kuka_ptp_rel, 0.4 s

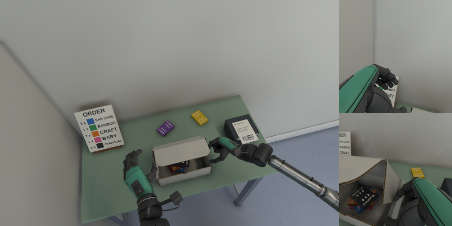R joints 83 34 -69 82 73 -44 53, 666 -5 100, -6 64 -76, 100 9 0, 23, tips 15 20 124, 15 73 126, 7 43 74, -10 40 66, -21 39 59. L joints 42 40 -16 129 -2 -72 82, 616 240 268, 81 -21 -55, -54 -62 -57, 51, tips 15 -14 124, 21 -79 125, 4 -81 125, -12 -83 122, -27 -81 109. Torso joints 163. Base. Camera 308 149 933, 59 -2 -81, -14 -99 -8

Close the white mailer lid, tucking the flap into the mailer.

R: PTP_REL {A1 -0.12, A2 0.04, A3 -0.03, A4 0.09, A5 -0.12, A6 0.09, A7 0.07}
L: PTP_REL {A1 16.91, A2 -6.42, A3 -14.57, A4 -6.24, A5 -1.27, A6 -5.11, A7 -15.40}
L: GRIP(45.7)
L: SET_thumb({thumb_x 0.0, thumb_y -3.5, thumb_z 0.0})
L: SET_index({index_x -0.4, index_y 2.8, index_z -0.1})
L: SET_middle({middle_x 0.0, middle_y 2.3, middle_z 0.0})
L: SET_ring({ring_x -0.9, ring_y 2.9, ring_z 0.0})
